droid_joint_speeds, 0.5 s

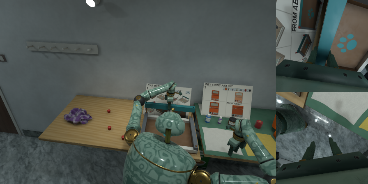R joints 157 66 -99 115 -117 144 -74, 454 -320 978, 0 -1 -100, 94 -35 0, 46. L joints 138 33 -94 70 -124 135 -73, 646 241 961, 0 0 -100, -87 -50 0, 30. Torso joints 94. Base. Camera -481 -319 1834, 67 54 -51, 63 -78 0

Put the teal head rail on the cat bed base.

[0.00, 0.00, 0.00, 0.00, 0.00, 0.00, 0.00, 0.58, -0.09, 0.04, 0.04, 0.09, 0.00, -0.08, 0.11, 0.82, 0.000, 0.000, 0.000, 0.000]
